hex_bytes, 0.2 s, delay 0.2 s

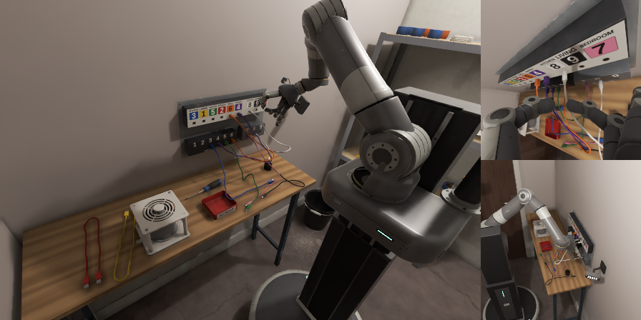R 144 398 1075, -78 62 12, 60 67 44, 18, tips 0 -22 158, 30 125 157, 0 19 160, -30 122 159. Base. Camera 1562, 4 55 84, 100 -7 0

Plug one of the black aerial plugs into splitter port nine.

7DC8697FA7537BC861E5380081C7FF8008008008007E37FE800800800800800800
